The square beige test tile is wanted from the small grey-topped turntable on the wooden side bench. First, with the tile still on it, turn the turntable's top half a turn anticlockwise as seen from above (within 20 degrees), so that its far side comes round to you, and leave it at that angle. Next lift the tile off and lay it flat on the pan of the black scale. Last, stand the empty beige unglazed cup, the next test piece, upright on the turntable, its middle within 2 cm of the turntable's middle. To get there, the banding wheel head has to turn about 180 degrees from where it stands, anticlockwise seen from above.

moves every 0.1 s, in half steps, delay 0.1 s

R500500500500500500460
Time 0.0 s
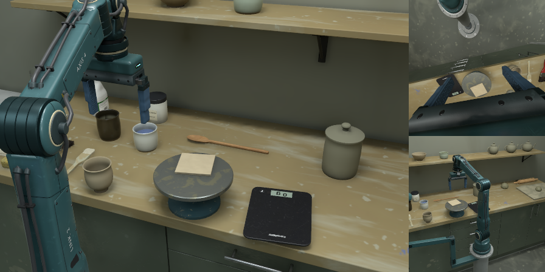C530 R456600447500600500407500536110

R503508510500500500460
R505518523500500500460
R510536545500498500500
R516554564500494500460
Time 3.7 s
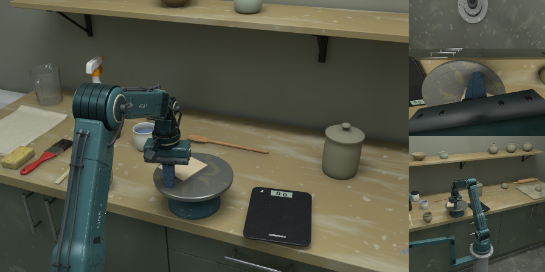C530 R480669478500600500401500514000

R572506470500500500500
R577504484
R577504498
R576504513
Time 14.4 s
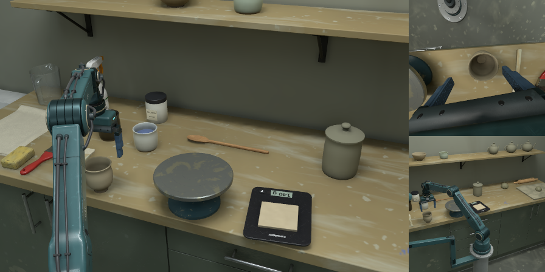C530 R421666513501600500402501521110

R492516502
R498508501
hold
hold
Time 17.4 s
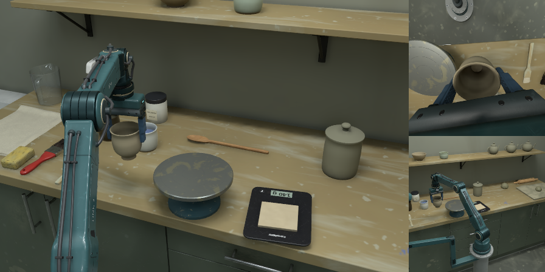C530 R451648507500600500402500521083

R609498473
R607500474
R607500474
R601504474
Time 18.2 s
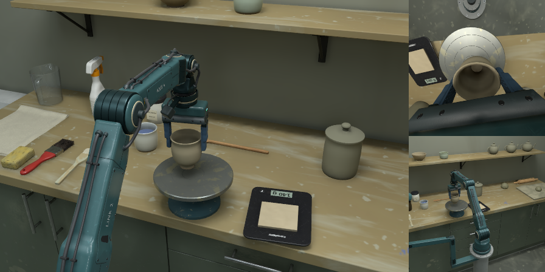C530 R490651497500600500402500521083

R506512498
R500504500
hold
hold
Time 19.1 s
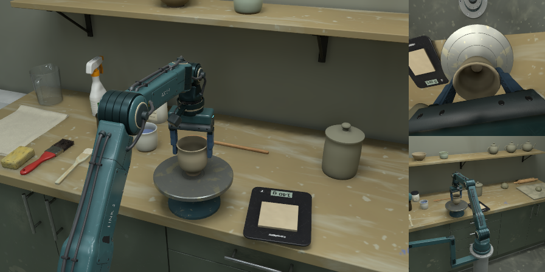C530 R490655497500600500402500521083

R500512500
R500510500500500500527
R500500500
hold
hold
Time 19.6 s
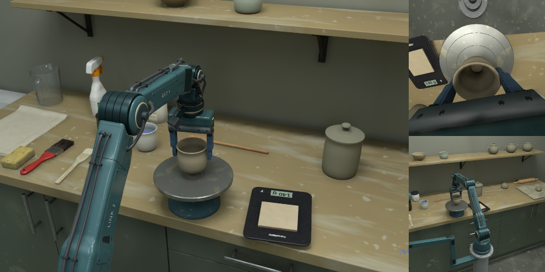C530 R490655497500600500402500521083

hold
hold
hold
R500482500
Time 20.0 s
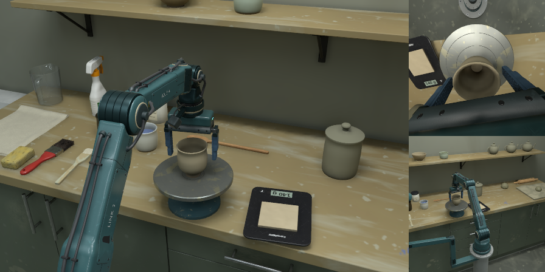C530 R490655497500600500402500521110

R500460500
R499428498
R497408490
R489408466
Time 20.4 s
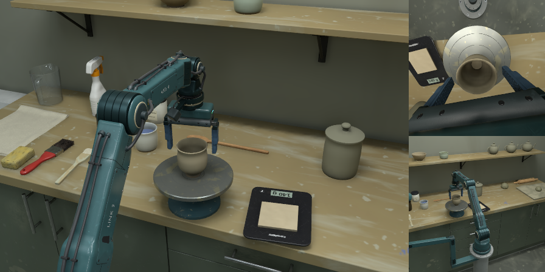C530 R490645496500600500402500521110

R479426442
R477454436
R481476447
R488492468
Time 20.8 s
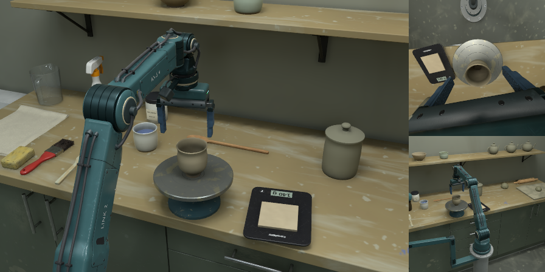C530 R486632485500600500402500521110

R492496482
R498500492
hold
hold
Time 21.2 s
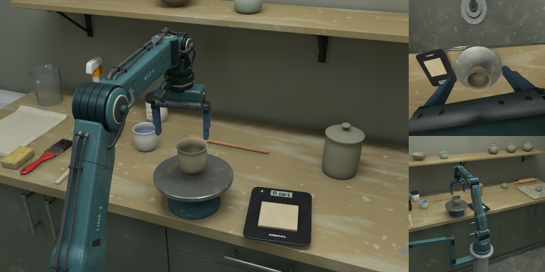C530 R485632483500600500402500521110

hold
hold
hold
hold
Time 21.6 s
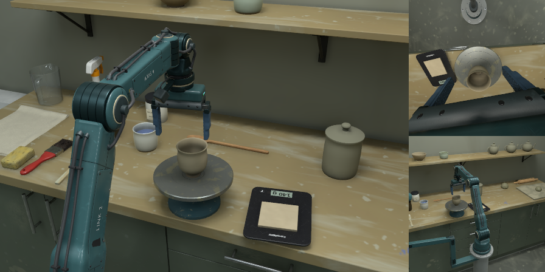C530 R485632483500600500402500521110

hold
hold
hold
hold
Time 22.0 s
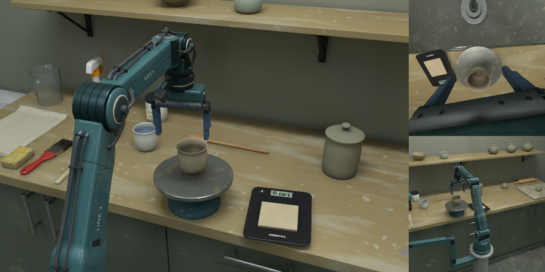C530 R485632483500600500402500521110

done
